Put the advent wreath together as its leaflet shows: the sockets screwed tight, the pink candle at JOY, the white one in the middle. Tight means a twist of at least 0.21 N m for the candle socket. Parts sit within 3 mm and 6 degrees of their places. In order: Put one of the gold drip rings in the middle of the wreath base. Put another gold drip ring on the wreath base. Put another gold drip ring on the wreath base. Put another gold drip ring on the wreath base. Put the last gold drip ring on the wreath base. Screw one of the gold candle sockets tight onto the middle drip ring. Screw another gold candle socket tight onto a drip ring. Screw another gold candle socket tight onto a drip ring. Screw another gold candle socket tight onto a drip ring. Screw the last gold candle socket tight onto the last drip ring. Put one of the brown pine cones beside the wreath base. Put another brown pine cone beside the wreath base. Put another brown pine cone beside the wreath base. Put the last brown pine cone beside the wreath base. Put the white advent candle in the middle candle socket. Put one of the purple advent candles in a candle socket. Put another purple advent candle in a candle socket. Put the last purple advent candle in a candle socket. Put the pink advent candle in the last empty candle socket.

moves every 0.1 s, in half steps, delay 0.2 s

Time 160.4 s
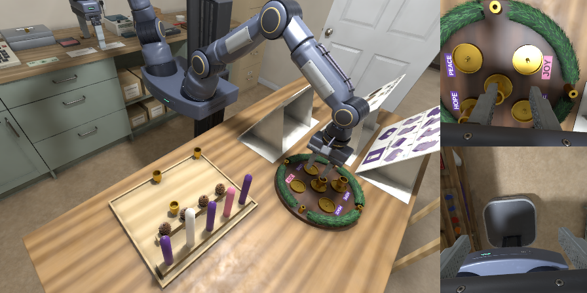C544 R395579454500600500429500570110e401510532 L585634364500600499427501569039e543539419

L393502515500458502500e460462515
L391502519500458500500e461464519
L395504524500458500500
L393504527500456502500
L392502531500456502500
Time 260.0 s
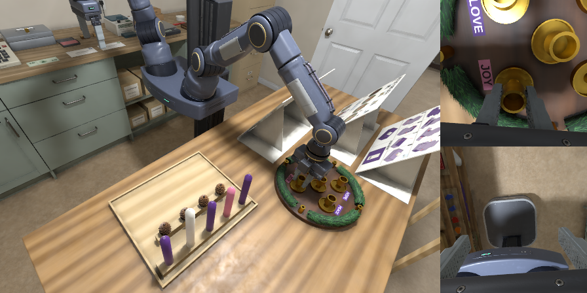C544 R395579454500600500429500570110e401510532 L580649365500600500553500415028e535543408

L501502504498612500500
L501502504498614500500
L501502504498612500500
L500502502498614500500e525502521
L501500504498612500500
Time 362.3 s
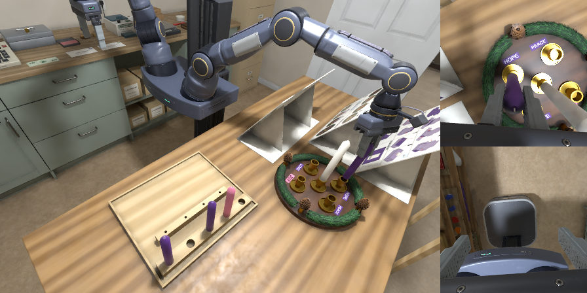C544 R395579454500600500429500570110e401510532 L619613366506598480403500474021e553544424

L499508502
L499502502498500500500
hold
hold
hold
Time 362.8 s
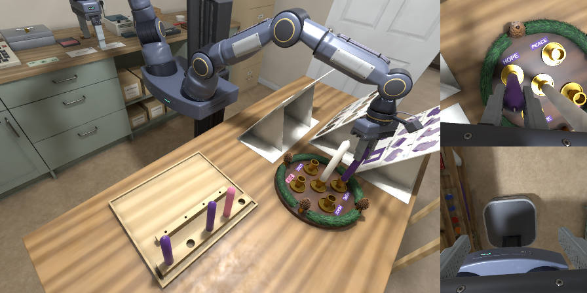C544 R395579454500600500429500570110e401510532 L618617366506598480403500474021e553544424

hold
L498510500
L498524500
L500524500
L500514500
hold
L499502502498500500500
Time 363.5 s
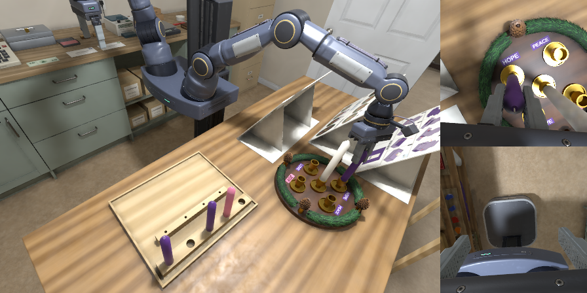C544 R395579454500600500429500570110e401510532 L618621366506598480403500474021e554546424

hold
hold
L498502500500500500519
hold
hold
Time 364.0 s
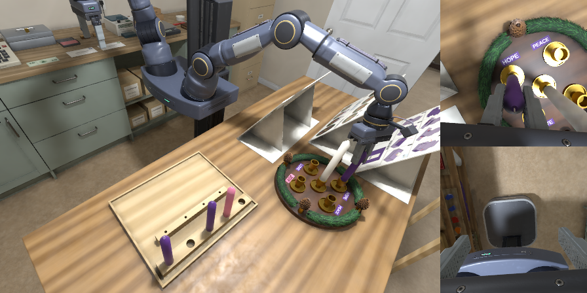C544 R395579454500600500429500570110e401510532 L618621366505598480403500474021e554546424

hold
hold
hold
hold
hold
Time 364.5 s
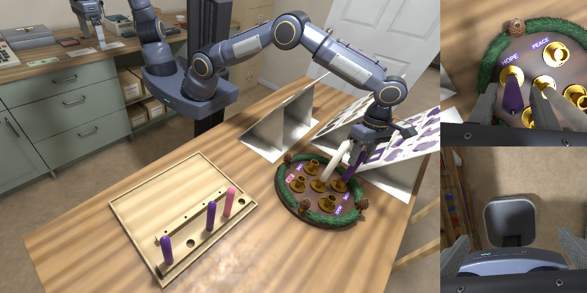C544 R395579454500600500429500570110e401510532 L618622366505598480403500474040e554546424

hold
L500488502
L500478502
L499466502
L497456503
L494430501500500502500
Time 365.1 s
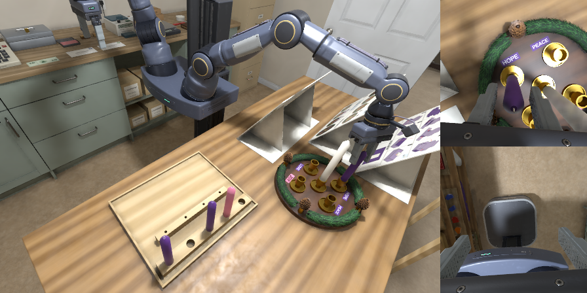C544 R395579454500600500429500570110e401510532 L618619366505598480403500474040e554545424

L487412497502500501500
L465414483504500501500
L441430468507498503500
L423462460507498503500
L411488453504500501500
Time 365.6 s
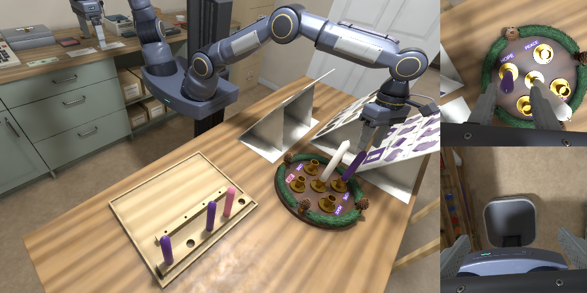C544 R395579454500600500429500570110e401510532 L615601364505598481403500474040e550542424

L409504451504500501500
L406508450504500501500
L408512449504500501500
L408510449504500501500
L406510450
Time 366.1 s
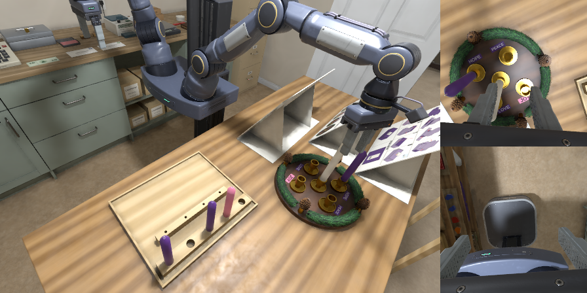C544 R395579454500600500429500570110e401510532 L592598351504599486404500473040e540535419

L411510451502498501500
L411510453505498503500
L411510453e481516472
L407510454502500501500
L404510459504500501500
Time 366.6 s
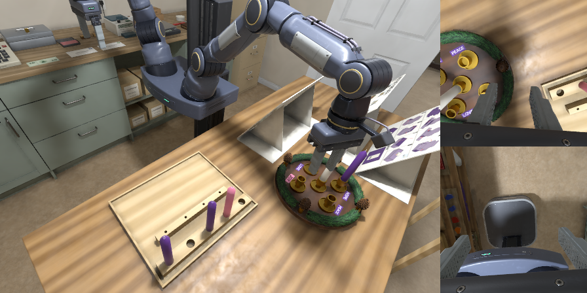C544 R395579454500600500429500570110e401510532 L568601337503600490404500472040e532535412

L402510465504500501500
L401510474502500501500
L398510485503500503500
L393508490505500503500
L396508495
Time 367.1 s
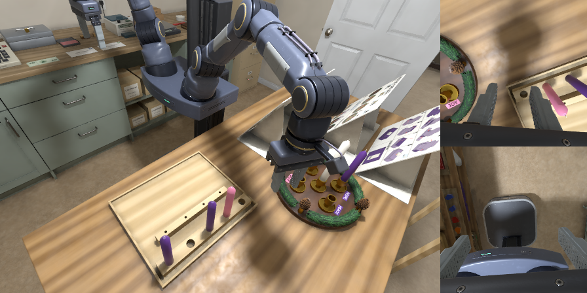C544 R395579454500600500429500570110e401510532 L543605326502600494404500472040e524538406

L393510498504500501500
L396508502
L402512500502500501500
L429524502502500501500
L462532503502500501500
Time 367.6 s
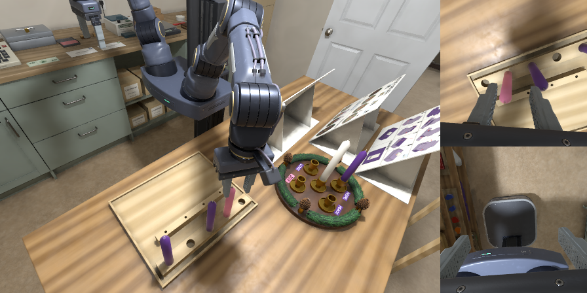C544 R395579454500600500429500570110e401510532 L514607323501600498404500472040e514537403

L486522503
L497506503500500502500
hold
hold
hold
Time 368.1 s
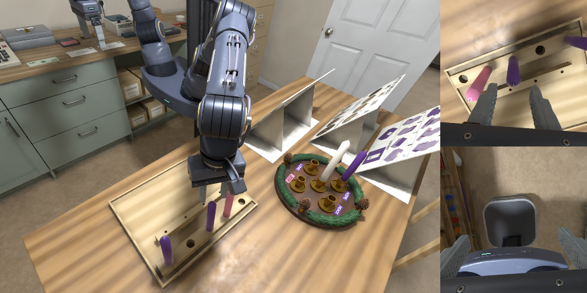C544 R395579454500600500429500570110e401510532 L504613323500600499404500472040e511539400

L500522502
L500546502
L501558504502498500500
L500552502
L501550504
